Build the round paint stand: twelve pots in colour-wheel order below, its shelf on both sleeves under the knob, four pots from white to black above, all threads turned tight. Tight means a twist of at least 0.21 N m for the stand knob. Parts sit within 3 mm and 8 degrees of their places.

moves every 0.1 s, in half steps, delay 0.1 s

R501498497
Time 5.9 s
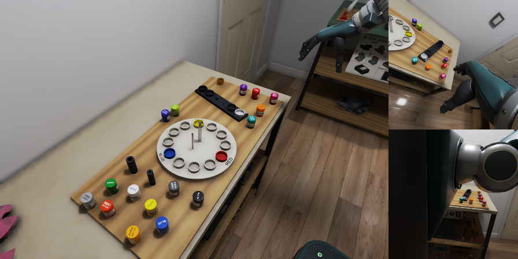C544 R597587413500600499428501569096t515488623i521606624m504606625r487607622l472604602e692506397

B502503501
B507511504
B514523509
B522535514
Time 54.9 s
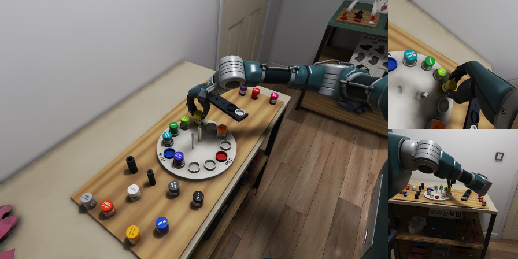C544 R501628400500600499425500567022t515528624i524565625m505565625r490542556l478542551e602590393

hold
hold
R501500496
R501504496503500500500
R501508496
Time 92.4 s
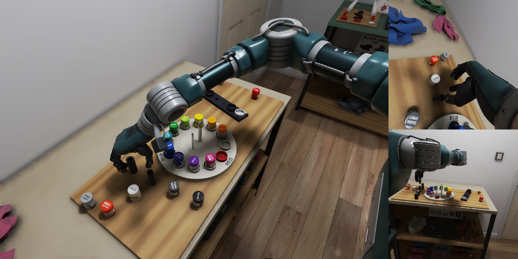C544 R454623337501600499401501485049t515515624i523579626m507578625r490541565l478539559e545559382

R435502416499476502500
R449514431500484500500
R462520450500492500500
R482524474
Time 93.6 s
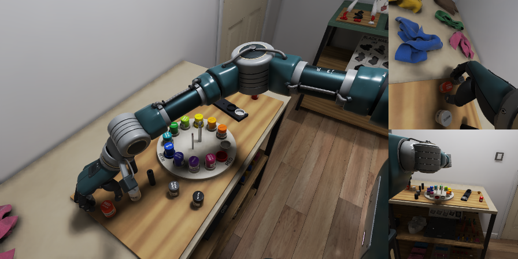C544 R439631319500600499405499469046t515516624i523577626m507577625r490541566l478539559e533565368

R504532498t500512500i500487500m500488500
R502526497t500511500i500488500m500488500
R501516498t500506500m500495500
Rt501504499i500496499m500498499
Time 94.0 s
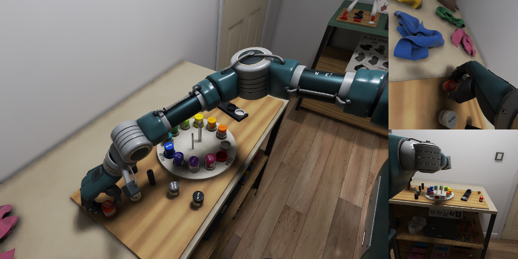C544 R439635319499600499405499470025t514526625i524566627m506566626r490541566l478539559e533568368

R504506498t502515495i499492496m500494496r500500498l501501498
Rt503524491i498487495m500489495r500500497
R504502498t503526491i498485495m499488495l501500497
R502490497t503526491i497484495m499487495r500500497l500500498
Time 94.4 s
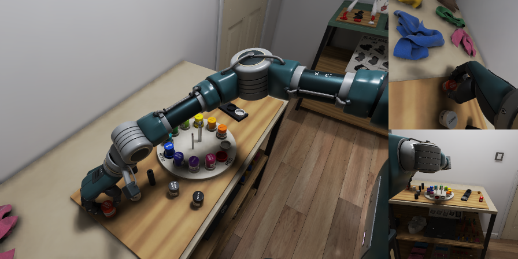C544 R440636319500600499405499470023t515528624i524565625m506565625r490541563l479540557e533569368

R502476497501498498500r500500497l500500498
R501454498l500500498e498468503
R508438503500500500500t504527490r500500497l501501498
R530430517500504500500
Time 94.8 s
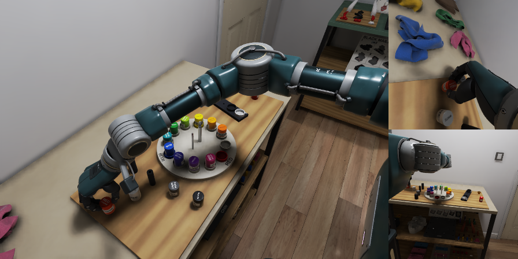C544 R440628320500600500405500469022t514528624i524565625m506565625r490541560l479540554e533563369

R555432533500508500500r500501497l500501498
R576448548500514500500
R589470555498518499500
R592488557498522499500r499501498l500501498e577482564
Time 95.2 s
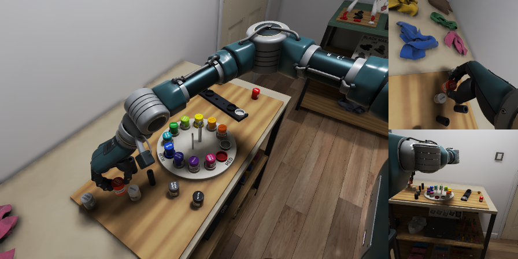C544 R454618329500600499402500478022t515528624i524565625m506565625r490541557l479541553e546556382

R592492557501524498500e581486559
R593496556501526498500e584490551
R595498557501528498500e586498545
R594498558501528498500e589496540
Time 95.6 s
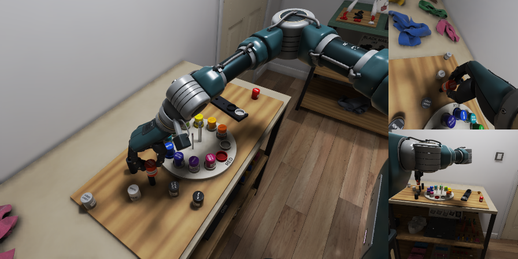C544 R473616341500600499400500496022t515528624i524565625m506565625r490542556l478542551e563554393

R591496559501528498500e594500537
R591496559498528499500e595500530
R592496557498528499500e600498523
R592496557501526498500e600498519
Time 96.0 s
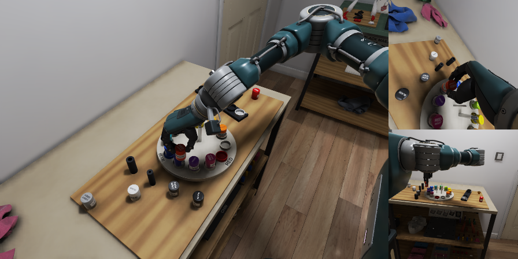C544 R492616354500600499401500517022t515528624i524565625m506565625r490542556l478542551e583554399

R592498557501526498500e605500509
R592498557501524498500
R592502557501522498500
R587512554501518498500
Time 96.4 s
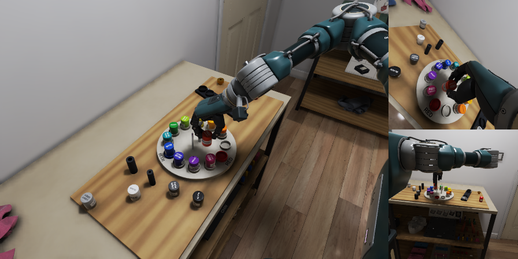C544 R511615366500600499406500533022t515528624i524565625m506565625r490542556l478542551e606554400

R577526547501514498500
R552540531500508500500
R527548514
R506544505
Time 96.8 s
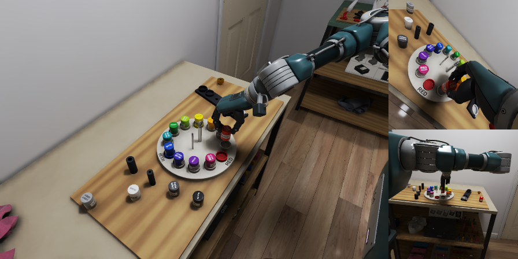C544 R523623374500600499408500540022t515528624i524565625m506565625r490542556l478542551e620557398

R501532498501500498500
R500520497
R501512498
hold
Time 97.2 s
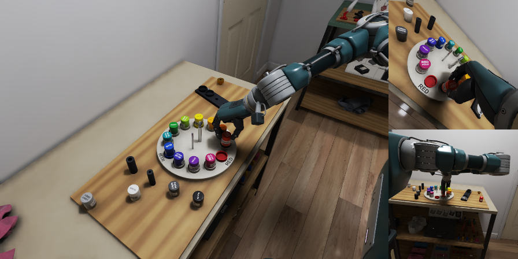C544 R523628374500600499408501540022t515528624i524565625m506565625r490542556l478542551e619559398

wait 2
R500500497
R500504497
R500508497
R500510497t502526491i498484495m500488496r500501500
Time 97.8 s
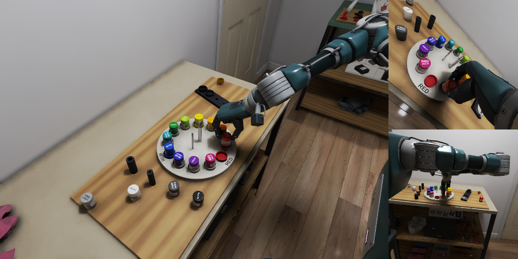C544 R523629374500600500408500540022t515528624i524565625m506565625r490542556l478542551e619560398

R502510497
R502512497
R502512497
R500510497e499496502
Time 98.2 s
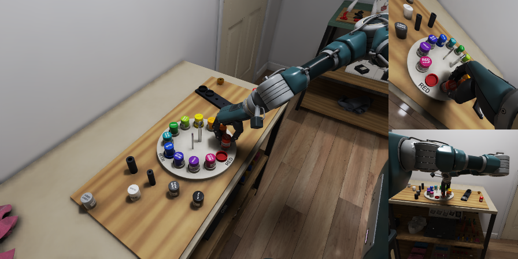C544 R523631374500600499408500540022t514528624i524565626m506565625r490543556l478542551e619560398

R500498497e503500500
hold
R501500498500500500500
hold
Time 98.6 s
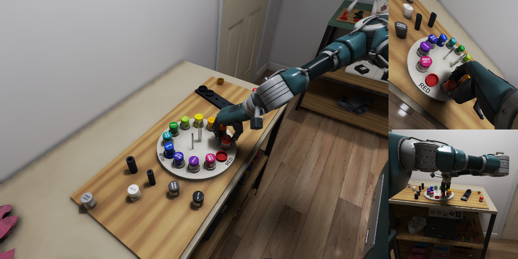C544 R523631374500600499408500540022t514528624i524565626m506565625r490543556l478542551e619560398

Rt504526491
hold
Rt504524491i497485495m500489495
Rt502512497i499493498m500494498
